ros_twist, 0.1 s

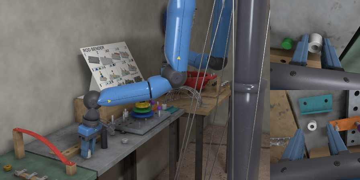R 413 -272 137, 0 0 -100, -11 99 0, 46. L 368 439 23, 20 2 -98, -11 99 0, 28. Base. Camera -472 1233 546, 58 -78 -23, -80 -59 -2

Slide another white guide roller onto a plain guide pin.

right_twist: {linear: {x: 0.000, y: 0.000, z: 0.000}, angular: {x: 0.00, y: 0.00, z: 0.00}}
right_gripper: {position: 0.046}
left_twist: {linear: {x: 0.025, y: -0.019, z: 0.090}, angular: {x: 0.00, y: 0.00, z: 0.00}}
left_gripper: {position: 0.000}
cmd_vel: {linear: {x: 0.000, y: 0.000}, angular: {z: 0.00}}
